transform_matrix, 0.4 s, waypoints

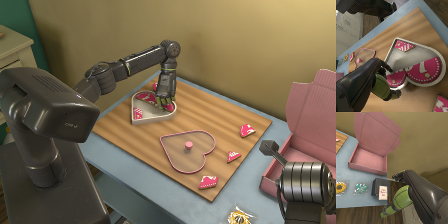R 480 -288 289, 1 1 -100, 100 0 1, 96, tips 15 -12 123, 21 106 124, 4 106 125, -13 107 122, -28 104 102. L 514 448 44, 22 12 -97, 70 67 24, 39, tips 15 -9 124, 15 -83 126, 7 -44 68, -10 -42 59, -21 -40 54. Base. Camera 46 -480 903, 34 67 -66, 88 -47 -1
right matrix: -0.001 1.000 0.008 0.480 1.000 0.001 0.005 -0.288 0.005 0.008 -1.000 0.289; gripper: 0.096; thumb: 0.015 -0.012 0.123; index: 0.021 0.106 0.124; middle: 0.004 0.106 0.125; ring: -0.013 0.107 0.122; little: -0.028 0.104 0.102
left matrix: -0.679 0.701 0.218 0.514 0.731 0.672 0.116 0.448 -0.065 0.238 -0.969 0.044; gripper: 0.039; thumb: 0.015 -0.009 0.124; index: 0.015 -0.083 0.126; middle: 0.007 -0.044 0.068; ring: -0.010 -0.042 0.059; little: -0.021 -0.040 0.054
base: 0.000 0.000 0.000

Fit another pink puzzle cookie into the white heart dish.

right matrix: -0.001 1.000 0.007 0.480 1.000 0.001 0.006 -0.287 0.006 0.007 -1.000 0.289
left matrix: -0.679 0.701 0.219 0.518 0.731 0.672 0.118 0.451 -0.064 0.240 -0.969 0.043; index: 0.015 -0.084 0.126; middle: 0.007 -0.044 0.073; ring: -0.010 -0.040 0.065; little: -0.021 -0.039 0.058
